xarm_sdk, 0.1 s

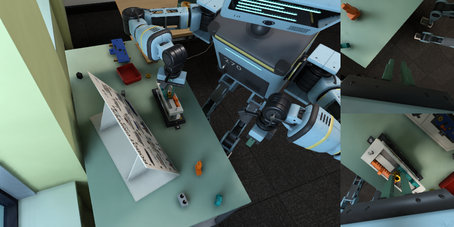R 405 -168 98, -1 -1 -100, 53 -85 0, 17. L 376 219 129, 0 0 -100, -100 -5 0, 19. Base. Camera 942 231 874, -48 -34 -81, -67 74 9
right.set_servo_cartesian([405.4, -168.5, 98.2, 180.0, 0.6, 32.2])
right.set_gripper_position(133)
left.set_servo_cartesian([375.6, 219.0, 129.0, 179.8, 0.0, -87.3])
left.set_gripper_position(146)
base.move(0.0, 0.0, 0.0)

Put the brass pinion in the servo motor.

right.set_servo_cartesian([405.4, -168.5, 91.6, 180.0, 0.6, 32.2])
right.set_gripper_position(69)
